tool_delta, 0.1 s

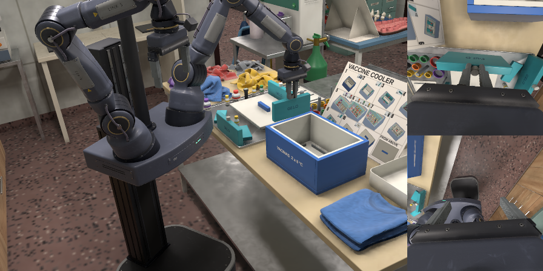R -120 379 1045, 0 100 0, -57 0 -82, 110. L 296 706 1572, 0 100 0, -92 -1 -39, 17. Base. Camera 883, -5 48 88, 100 10 0

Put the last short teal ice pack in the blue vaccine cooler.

R500500500500500500500 L528516461500500498484 B500500500
